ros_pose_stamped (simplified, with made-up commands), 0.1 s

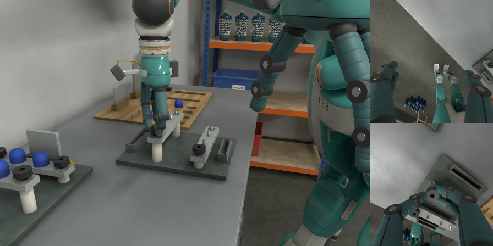R 539 -118 943, -1 0 -100, -7 -100 0, 18, tips 0 -18 145, 12 17 146, -12 18 146. L 507 232 1075, 0 0 -100, 0 -100 0, 126, tips 0 75 145, 12 -74 147, -12 -74 147. Base. Camera 736 435 1180, -40 -84 -36, -91 42 2
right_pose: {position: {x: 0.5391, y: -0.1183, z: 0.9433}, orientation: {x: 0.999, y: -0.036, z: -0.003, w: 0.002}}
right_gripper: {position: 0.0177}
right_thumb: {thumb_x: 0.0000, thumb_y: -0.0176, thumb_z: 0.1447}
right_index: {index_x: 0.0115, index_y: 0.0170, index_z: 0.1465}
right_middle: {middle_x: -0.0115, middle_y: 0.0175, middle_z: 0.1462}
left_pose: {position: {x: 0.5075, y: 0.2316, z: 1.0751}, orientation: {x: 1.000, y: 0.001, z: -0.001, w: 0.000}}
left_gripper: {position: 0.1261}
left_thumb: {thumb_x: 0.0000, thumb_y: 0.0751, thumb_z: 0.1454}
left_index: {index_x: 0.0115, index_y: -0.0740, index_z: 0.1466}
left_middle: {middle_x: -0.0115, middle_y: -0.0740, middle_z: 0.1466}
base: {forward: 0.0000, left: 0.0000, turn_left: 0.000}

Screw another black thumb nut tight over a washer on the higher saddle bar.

right_pose: {position: {x: 0.5397, y: -0.1177, z: 0.9442}, orientation: {x: 0.985, y: -0.175, z: -0.003, w: 0.001}}
right_gripper: {position: 0.0031}
right_thumb: {thumb_x: 0.0000, thumb_y: 0.0021, thumb_z: 0.1358}
right_index: {index_x: 0.0115, index_y: 0.0019, index_z: 0.1405}
right_middle: {middle_x: -0.0115, middle_y: 0.0025, middle_z: 0.1401}
left_pose: {position: {x: 0.5076, y: 0.2318, z: 1.0759}, orientation: {x: 1.000, y: 0.001, z: 0.000, w: 0.000}}
base: {forward: 0.0001, left: 0.0000, turn_left: 0.000}
